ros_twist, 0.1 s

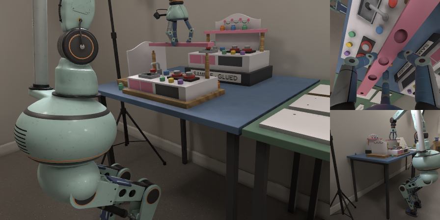R 382 -91 977, 0 -1 -100, 100 -2 0, 54, tips 0 -28 147, 33 21 147, -32 21 147. Base. Camera -454 -860 1060, 65 69 -32, 71 -70 -7

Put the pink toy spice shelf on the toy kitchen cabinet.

twist: {linear: {x: -0.002, y: 0.002, z: -0.005}, angular: {x: 0.00, y: 0.00, z: 0.00}}
gripper: {position: 0.039}
thumb: {thumb_x: 0.000, thumb_y: 0.000, thumb_z: 0.000}
index: {index_x: 0.000, index_y: 0.000, index_z: 0.000}
middle: {middle_x: 0.000, middle_y: 0.000, middle_z: 0.000}
cmd_vel: {linear: {x: 0.000, y: 0.000}, angular: {z: 0.00}}
